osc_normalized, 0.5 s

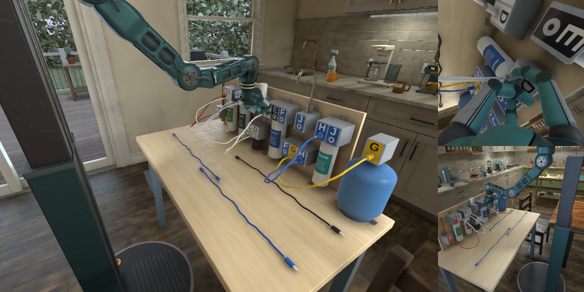R 682 -33 249, 66 -5 -75, 75 -6 66, 21, tips 0 29 107, 10 6 150, -14 8 152. Base. Camera 7 -735 579, 47 75 -46, 85 -53 0

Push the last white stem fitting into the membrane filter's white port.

[0.001, -0.003, 0.001, 0.000, -0.002, -0.012, 0.66, 0.000, 0.000, 0.000, 0.212, 0.121, 0.089, -0.171, 0.097, 0.094, 0.000, 0.000, 0.000]
